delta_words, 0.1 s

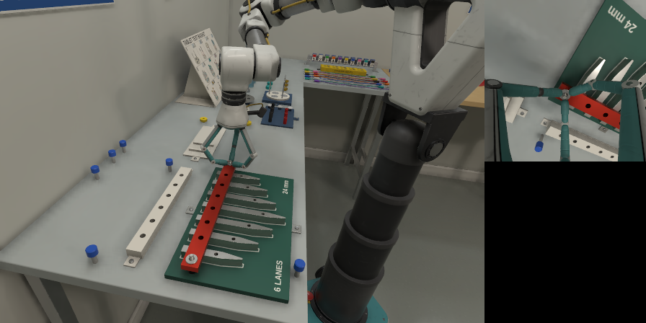R -5 449 657, 0 100 -1, -18 -1 -98, 15, tips 0 -12 167, 13 7 167, -13 7 167. Base. Camera 473, 4 54 84, 100 -7 0

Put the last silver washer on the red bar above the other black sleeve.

R down 1 close 15t500504498i496497498m505497497 B500500500
